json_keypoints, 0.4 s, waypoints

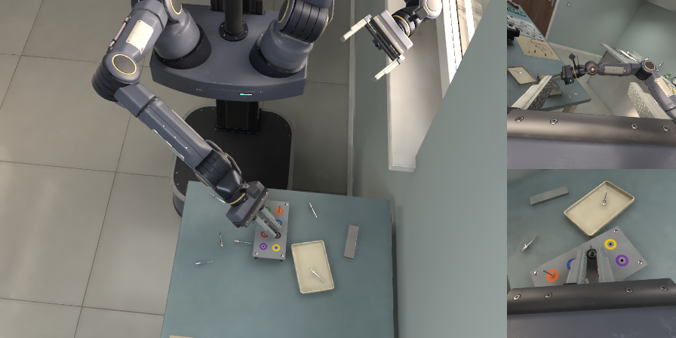R 616 174 42, 33 70 -64, 90 -43 0, 14. L 272 345 319, 73 -68 -7, -60 -69 41, 110. Camera 1257 160 1396, -51 -3 -86, -10 100 2
{"right": {"points": [575.7, 90.4, 118.6, 600.3, 181.3, 42.3, 631.2, 166.4, 42.3]}, "left": {"points": [184.3, 425.8, 327.0, 233.6, 299.9, 345.1, 311.2, 389.7, 292.1]}}

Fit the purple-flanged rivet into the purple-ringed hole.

{"right": {"points": [594.0, 67.9, 145.6, 606.4, 159.6, 67.3, 639.0, 148.8, 67.3]}, "left": {"points": [184.7, 425.5, 326.8, 234.0, 299.6, 344.9, 311.6, 389.5, 292.0]}}
